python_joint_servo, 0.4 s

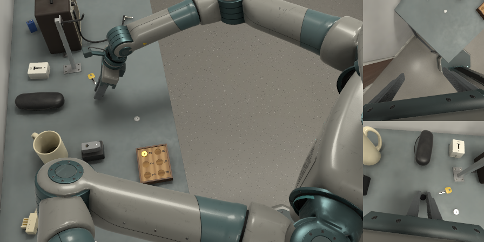R joints 77 22 -91 69 -108 57 -159, 812 -82 843, 36 22 -91, 52 -86 0, 19. L joints 92 10 65 137 70 106 30, 229 531 1098, 0 0 -100, 0 -100 0, 128. Torso joints 716. Base. Camera 178 484 1909, 27 -47 -84, -88 -47 -1
right.servo_j([1.351, 0.377, -1.591, 1.213, -1.887, 0.989, -2.776])
right.gripper.move(0.019)
left.servo_j([1.599, 0.175, 1.130, 2.389, 1.225, 1.845, 0.524])
left.gripper.move(0.128)
torso.move(0.716)
base.move(0.000, 0.000, 0.000)

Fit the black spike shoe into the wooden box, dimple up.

right.servo_j([1.423, 0.394, -1.602, 1.439, -1.863, 1.152, -2.609])
right.gripper.move(0.016)
